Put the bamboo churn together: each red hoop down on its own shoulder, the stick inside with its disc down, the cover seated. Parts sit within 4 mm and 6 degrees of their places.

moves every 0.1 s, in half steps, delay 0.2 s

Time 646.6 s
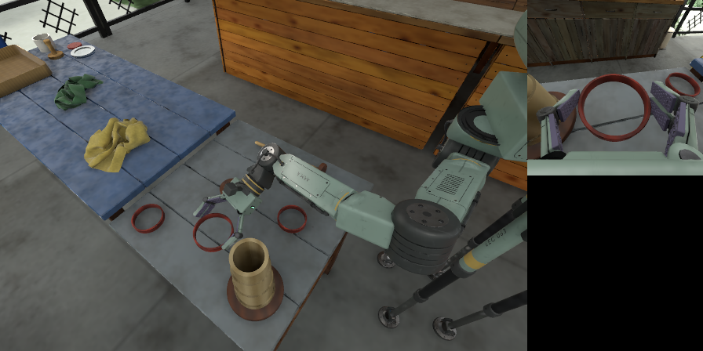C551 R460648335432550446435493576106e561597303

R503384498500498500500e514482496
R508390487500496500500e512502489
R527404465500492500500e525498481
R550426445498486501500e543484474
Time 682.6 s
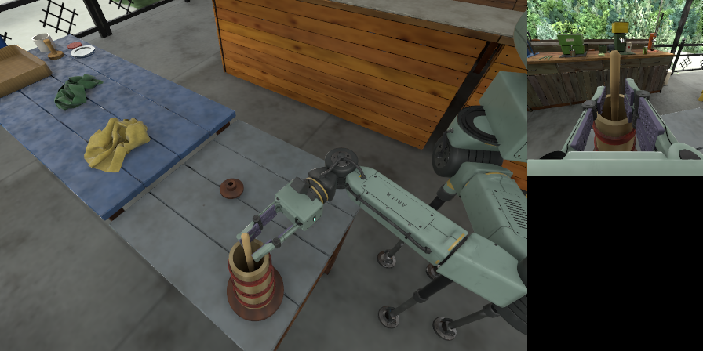C551 R491616308424514436436500576030e599604281

R532518580506504487500e459476518
R506534592509508477500
R479542591510510472500
R462546590512512468500
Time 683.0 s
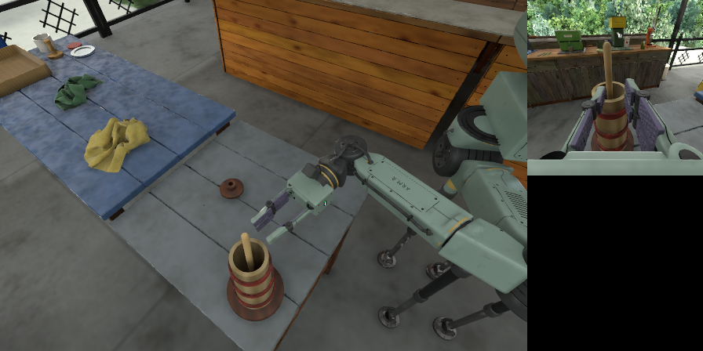C551 R498619322424521439438502579036e592598285

R456546589512514468500
R456546592515516468500
R456548592516518470500
R456548592514520471500
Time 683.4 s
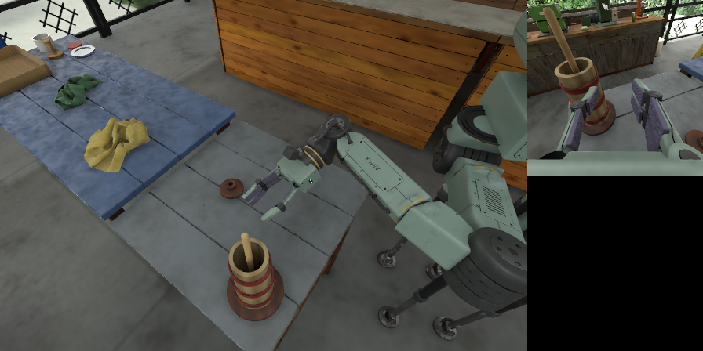C551 R492627338425540447445508583054e578599290

R456546589514520474500
R458544588515522476500
R457546587517522474500
R457546587515524476500
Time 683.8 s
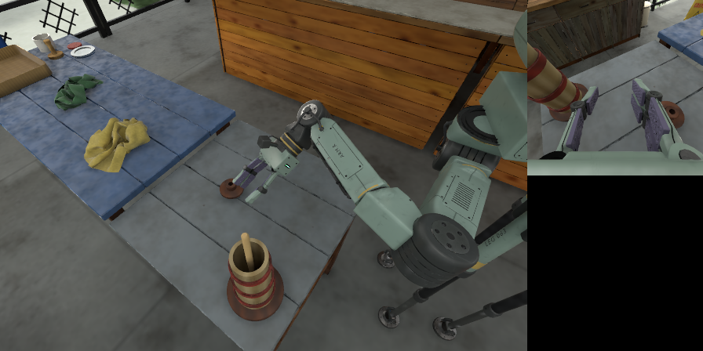C551 R481639360431563464461510592054e560605302

R456548589516524477500
R461554582517522482500
R467560570516520484500
R480558545511514491500
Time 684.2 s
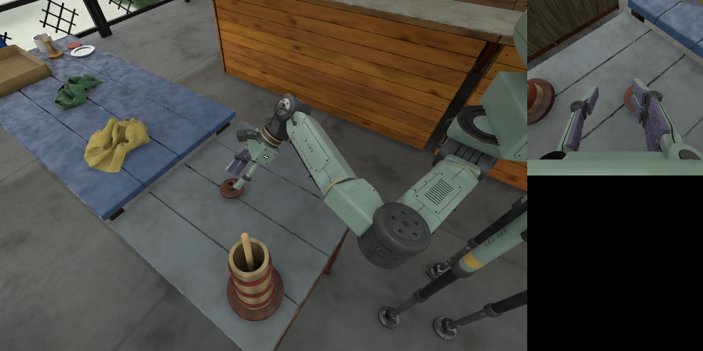C551 R472649379439577482478505597054e550612311

R489546519
R498526504502502499500
R500508500500502500500
hold
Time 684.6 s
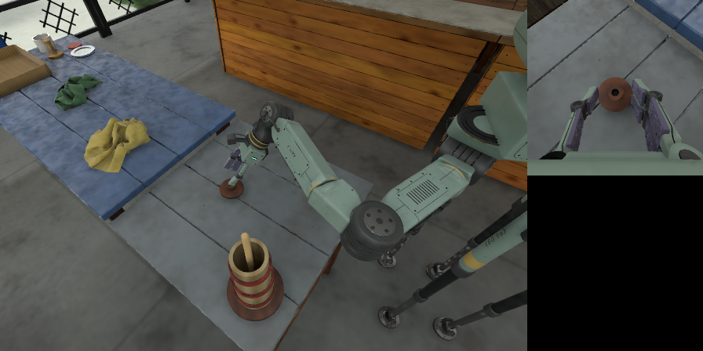C551 R468659387443582492486500599054e547617314

hold
R491512497
R482524495
R482532495
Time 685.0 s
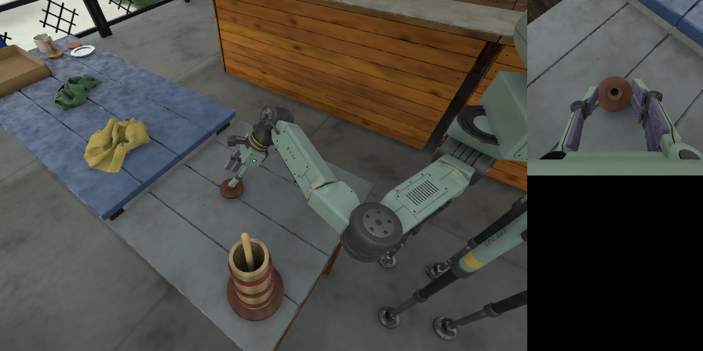C551 R468660387443582492486500599054e547618314

R491530497
R497526499
R500524500
R500516500
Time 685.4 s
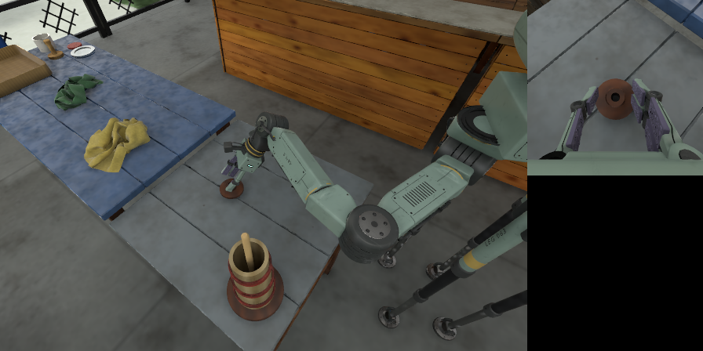C551 R465666387443582492486500599054e547622314

hold
hold
R500500500500500500472
hold
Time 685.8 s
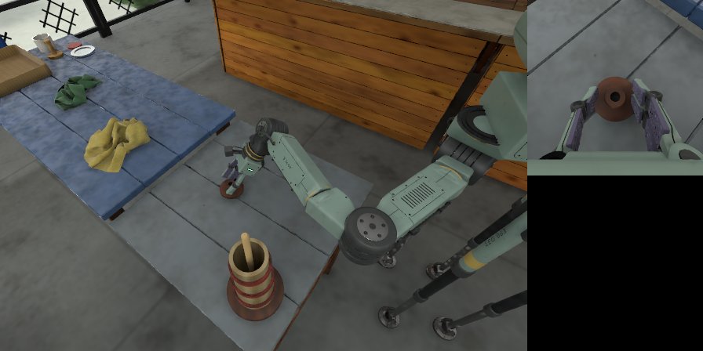C551 R465669387443582492486500599054e547623314

hold
hold
hold
hold
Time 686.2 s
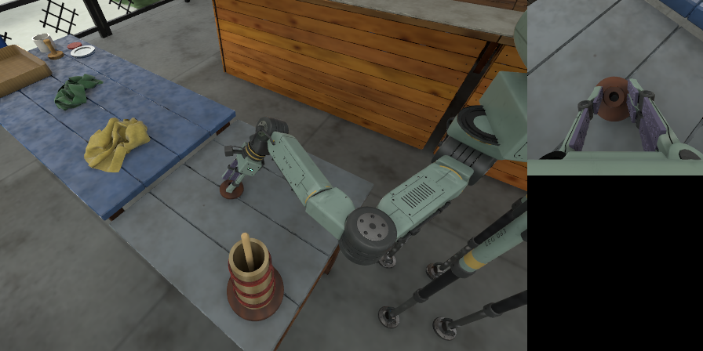C551 R465669387443582492486500599033e547623314

hold
R500502500500500500493
R500502500500500500504
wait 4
R501478497
R503454491
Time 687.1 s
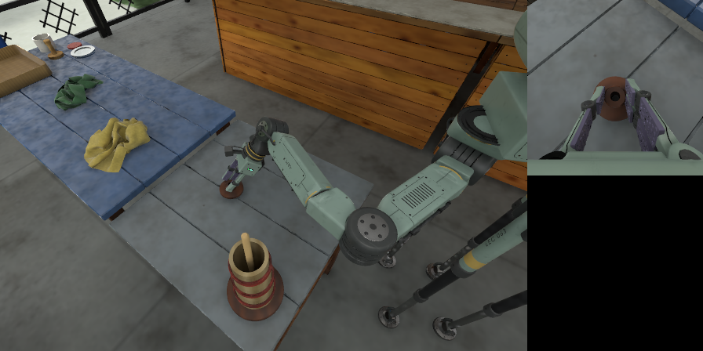C551 R465669387443582492486500599033e547623314

R507426474500502500500
R512412456500504500500
R515408444500504500500
R517412438500504500500
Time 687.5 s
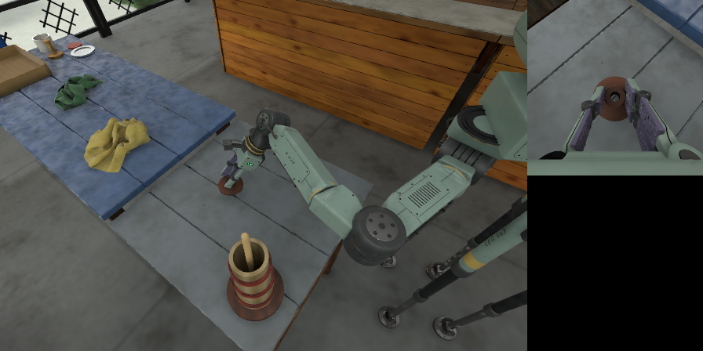C551 R467655381443582493488500599033e550616310

R517414436499504498500
R519412435499506498500
R519410435500506500500
R517412436500504500500
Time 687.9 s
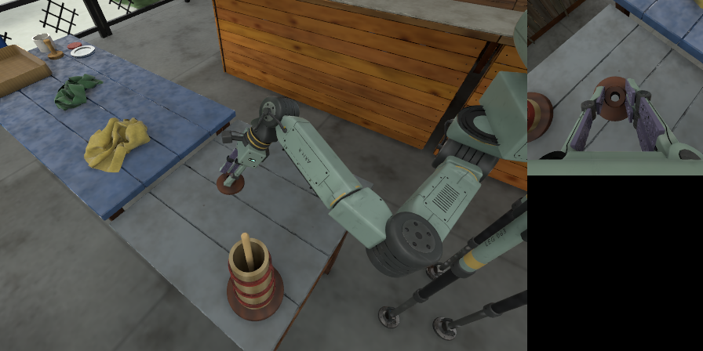C551 R470639370443582495491500600033e557610304

R517414436500504500500
R517414436500504500500
R517414436500506500500
R517410436500506500500
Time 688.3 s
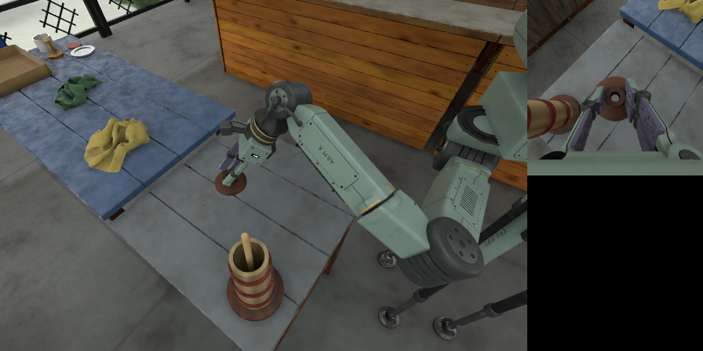C551 R474618354443582497495500600033e568602296

R517412436500504500500
R517416436500504500500
R518416430499504498500
R520422429497506499500
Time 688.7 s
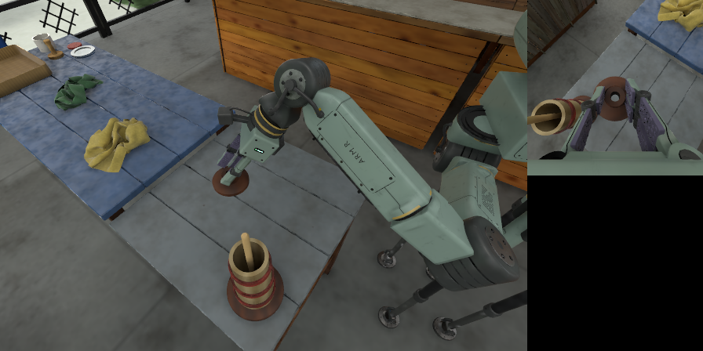C551 R478599340443582500499500600033e575595294

R523434420498506501500
R527450407500506500500
R527474400500508500500
R527490403500508500500
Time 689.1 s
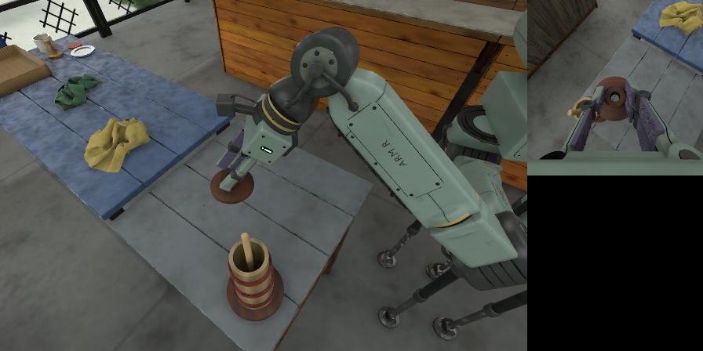C551 R483585323443582502504500600033e581591292

R521502423500506500500
R517506446
R508506473
hold
